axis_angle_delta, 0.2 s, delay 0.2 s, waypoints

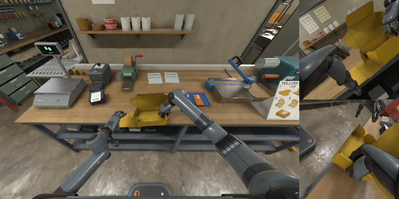R 575 -120 899, 5 -15 -99, -8 98 -16, 4, tips 16 40 121, 25 60 123, 6 61 122, -14 61 121. L 500 190 933, 51 -19 -84, -83 15 -54, 96, tips 17 13 122, 29 -105 124, 6 -107 125, -18 -107 121. Base. Head 0 46. Camera 130 0 1535, 70 0 -72, 0 -100 0

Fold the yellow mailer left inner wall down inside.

right position: -0.6 0.0 -0.9; rotation: -0.58 0.30 0.75 0.4; gripper: 0.1; thumb: 0.7 3.1 -1.7; index: -0.2 -1.8 -0.7; middle: 0.0 -0.3 -0.1; ring: 0.0 -0.3 -0.1
left position: -3.9 3.4 -3.3; rotation: 0.75 -0.65 0.12 5.4; thumb: 0.0 0.0 0.0; index: 0.0 -0.2 0.0; middle: 0.0 0.0 0.0; ring: 0.0 0.1 0.0
